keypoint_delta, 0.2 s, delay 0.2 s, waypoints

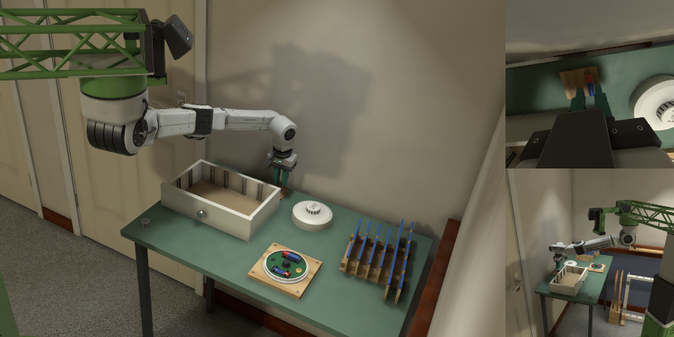R 163 945 1464, 5 99 10, 89 0 -45, 20. Base. Camera 1826, 3 52 85, 100 -6 0

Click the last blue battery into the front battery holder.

R501531499498500502498500502 B500500500
